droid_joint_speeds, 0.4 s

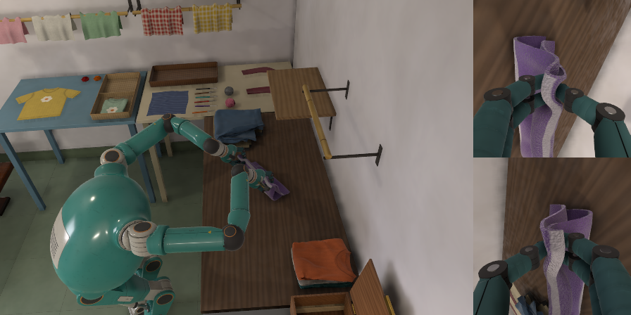R joints 114 62 -66 98 59 -70 -123, 702 -122 887, 68 12 -72, -71 -12 -69, 2, tips 0 -11 144, 12 8 146, -12 8 146. L joints 122 51 -72 100 -127 89 85, 667 78 891, 69 10 -72, 71 13 69, 2, tips 0 10 144, 12 -9 146, -12 -9 146. Torso joints 299. Base. Camera 64 -1193 2170, 30 68 -67, 89 -45 -5

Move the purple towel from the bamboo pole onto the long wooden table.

[-0.10, 0.12, -0.06, 0.31, -0.18, 0.05, 0.25, 1.00, 0.000, 0.000, 0.000, 0.000, 0.000, 0.000, 0.000, 0.000, 0.000, -0.08, 0.01, -0.05, 0.24, -0.12, 0.08, 0.21, 1.00, 0.000, 0.000, 0.000, 0.000, 0.000, 0.000, 0.000, 0.000, 0.000, 0.003, 0.000, 0.000, 0.000]
